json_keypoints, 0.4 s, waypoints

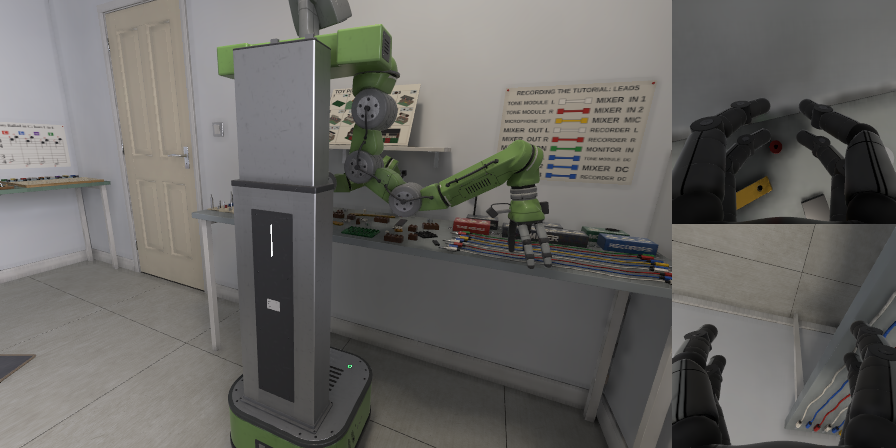R 64 -649 841, -1 -20 -98, 98 21 -5, 126, tips 18 -74 147, 18 74 147, -18 74 147, -18 -74 147. L 631 -197 852, 69 -20 -70, -28 -96 0, 27, tips 18 22 147, 18 -22 147, -18 -21 147, -18 22 147. Base. Camera -858 -514 1107, 88 41 -24, 42 -91 2
{"right": {"points": [64.6, -624.7, 958.2, -7.5, -664.5, 844.4, 135.1, -633.9, 837.0], "thumb": [18.4, -73.8, 146.7], "index": [18.4, 73.7, 146.7], "middle": [-18.4, 73.7, 146.7], "ring": [-18.4, -73.7, 146.7]}, "left": {"points": [548.7, -172.8, 935.1, 624.9, -219.6, 851.7, 638.1, -174.1, 851.7], "thumb": [18.4, 21.8, 146.6], "index": [18.4, -21.6, 146.5], "middle": [-18.4, -21.5, 146.8], "ring": [-18.4, 21.8, 146.5]}, "base": [0.0, 0.0, 0.000]}

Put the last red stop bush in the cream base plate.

{"right": {"points": [64.1, -624.7, 958.3, -8.0, -664.5, 844.4, 134.7, -633.9, 837.2], "index": [18.4, 73.6, 146.7], "middle": [-18.4, 73.6, 146.7], "ring": [-18.4, -73.6, 146.7]}, "left": {"points": [556.3, -174.7, 930.6, 625.9, -220.5, 841.0, 639.4, -175.0, 840.8], "thumb": [18.4, 21.9, 146.6], "index": [18.4, -21.1, 146.4], "middle": [-18.4, -22.0, 146.8], "ring": [-18.4, 22.0, 146.5]}, "base": [0.1, 0.0, 0.000]}
